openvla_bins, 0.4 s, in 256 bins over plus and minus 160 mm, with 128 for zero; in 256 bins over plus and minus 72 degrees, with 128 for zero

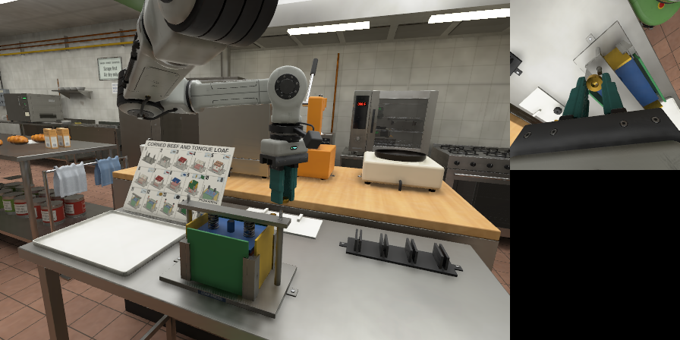R 60 56 568, -2 97 23, -79 13 -60, 24. Base. Camera 400, 3 -97 -22

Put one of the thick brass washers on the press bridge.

125 136 124 129 129 128 0 128 128 128
